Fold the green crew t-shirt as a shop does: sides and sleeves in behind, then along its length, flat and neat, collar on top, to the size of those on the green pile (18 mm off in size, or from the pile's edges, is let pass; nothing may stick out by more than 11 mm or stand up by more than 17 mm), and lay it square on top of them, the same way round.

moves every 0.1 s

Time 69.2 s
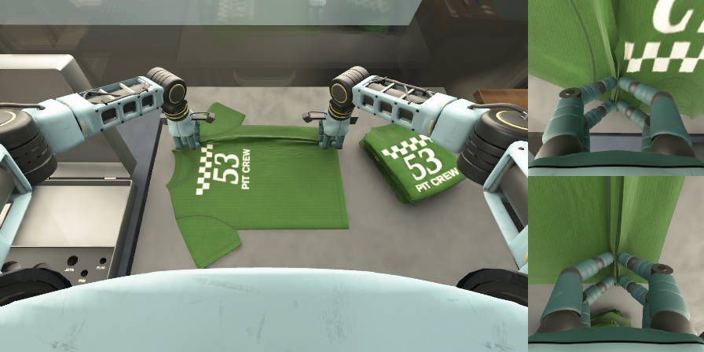C564 R548661358500600500499500600002t519490629i519508628m481510628r481491628e585575297 L446661357500600500500500400001t519510628i519493627m481492628r481508628e412574296 E500564

Rt500510496i500485493m500484493r500516493 L500502498t500486494i500521489m500522488r500478488
R500502499t500509497i500487494m500486494r500514494 Lt500487494i500519490m500521489r500479489
Rt500508497i500488495m500487495r500512495 Lt500488495i500518491m500520490r500481490
Rt500507498i500490496m500489496r500511496 L500502499t500489495i500516492m500518491r500483491
Rt500508497i500488495m500487495r500513495 Lt500487494i500519490m500521489r500480489
Rt500514494i500480489m500479489r500521489 Lt500481490i500526483m500528482r500472482
R500503499t500517491i500475485m500474485r500525485 Lt500477487i500531477m500533476r500467476
Rt500523486i500466476m500466475r500534475 Lt500475485i500534474m500536472r500464473
Rt500525484i500464473m500463472r500536472 Lt500475484i500535472m500536471r500464471
R500502499t500526483i500463470m500462470r500537470
hold
Lt500474484
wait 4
R500500499 L500499499
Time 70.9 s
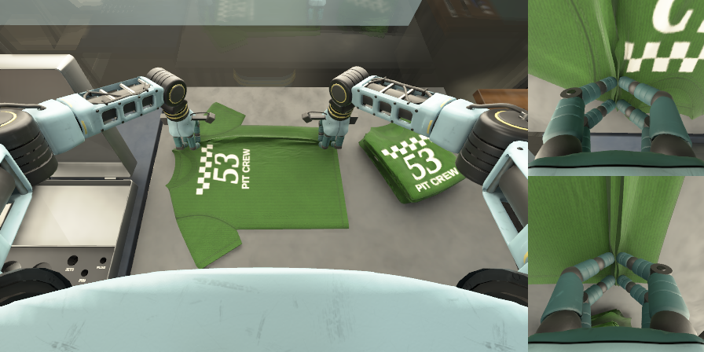C564 R548661358500600501499499600001t518491629i519508629m481509629r481492629e585576298 L445661357500600500500500400000t519510628i519494628m481492628r481508628e412574296 E500564

R500496499 L500496499
R501492499499500500500 L500491499
R501488499 L500487499
R501484498500500500500 L500484499
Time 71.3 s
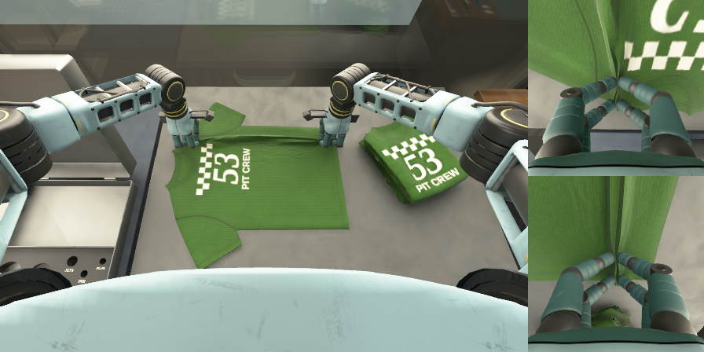C564 R548658357500600500500500600001t518491629i519508629m481509629r481492629e586575297 L445659357500600500500500400000t519510628i519494628m481492628r481508628e411573295 E500564

R500482498501500500500 L500482499501500500500
R500481499502500500500 L500480500502499500500
R501479501502500500500 L501478501
R500476502502500500500t500526483 L501476501502500500500
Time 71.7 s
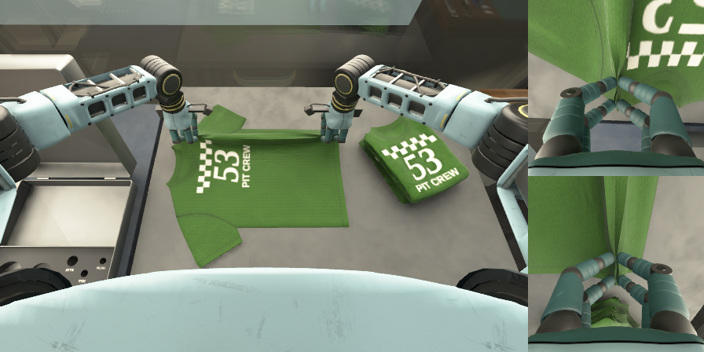C564 R548652358500600502499498600001t518491629i519508629m481509629r481492629e589572297 L446652357500600502501502400000t519510628i519494628m481492628r481508628e408571295 E500564

R501474502502500500500 L501474501502500500500
R501472502502500500500 L501472502
R501470502502500500500 L501470503502500500500
R502468503502500500500 L501468503502500500500
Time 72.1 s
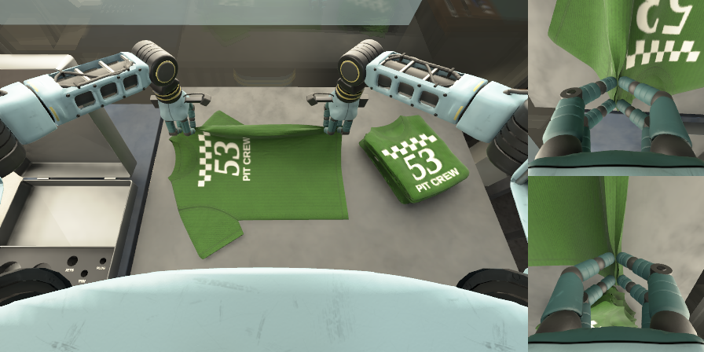C564 R549643359500600504500496600001t518491629i519508629m481509629r481492629e592569296 L446643358500600505501505400000t519510628i519494628m481492628r481508628e405567294 E500564

R502466504502500500500m500462469r500538469 L502465504502500500500
R502464505502500500500e506483502 L502463504502500500500e496484501
R502462505502500500500 L502461505502500500500e497482503
R502459505502500500500 L502460505502500500500
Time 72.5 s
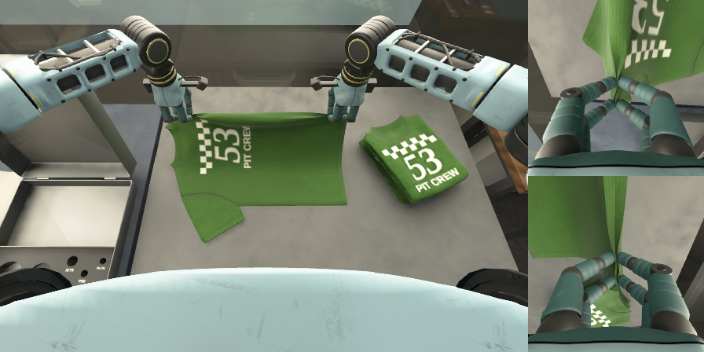C564 R549632361500600507499493600001t518491629i519508629m481509629r481492629e595564296 L447631360500600507501507400000t519510628i519494628m481492628r481508628e403563294 E500564

R502460505502500500500 L502460505502500500500
R502470503 L501470503
hold
hold
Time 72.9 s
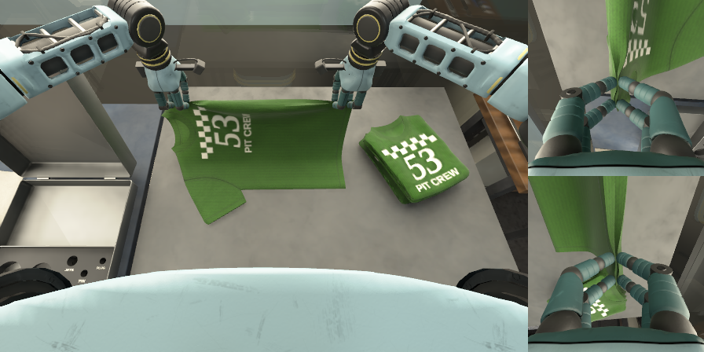C564 R550623362500600508499492600001t518491629i519508629m481509629r481492629e596560297 L447622362500600509501509400000t519510628i519494628m481492628r481508628e402558295 E500564

hold
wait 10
L500499499
R500498499 L500498499
R501494500502500500500 L501494500502500500500
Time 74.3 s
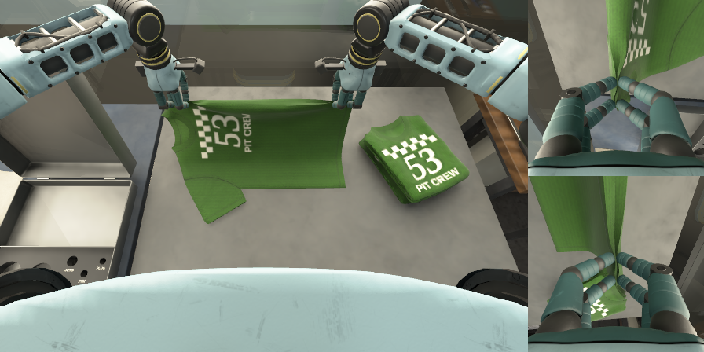C564 R550623362500600508499492600001t518491629i519508629m481509629r481492629e596560297 L447622362500600508501508400000t519510628i519494628m481492628r481508628e402558295 E500564

R501489500503500500500 L501489500
R502484501504500500500 L502485501503501500500
R503481501504500500500 L502482502504501500500
R503479503504500500500 L503479503504501500500
